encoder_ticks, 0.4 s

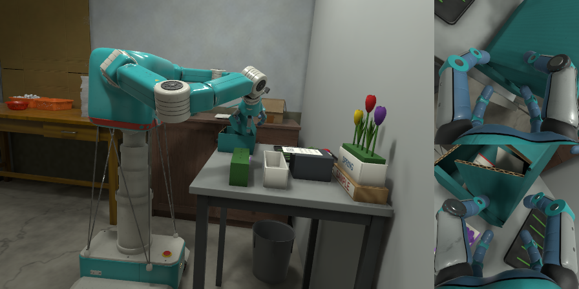R joints 57 53 -38 96 -77 73 -133, 504 -155 909, 3 69 -73, 100 -5 0, 62, tips 0 -38 124, 38 0 123, 0 38 123, -38 0 123. L joints 83 49 -73 83 -54 59 -58, 523 74 911, -8 -68 -73, -9 -72 69, 62, tips 0 38 123, 38 0 123, 0 -38 123, -38 0 123. Torso joints 351. Base. Camera 444 -1220 1043, -5 98 -21, 100 7 6
2695,2655,1617,3141,1171,2881,540,62,0,-38,124,38,0,123,0,38,123,-38,0,123,2990,2610,1220,2989,1435,2724,1388,62,0,38,123,38,0,123,0,-38,123,-38,0,123,351,0,0,2048

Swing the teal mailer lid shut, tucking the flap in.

2700,2654,1617,3127,1174,2887,531,63,0,-38,124,38,0,123,0,38,123,-37,0,123,2992,2604,1223,2972,1439,2734,1380,62,0,38,123,38,0,123,0,-38,123,-38,0,123,351,0,0,2048
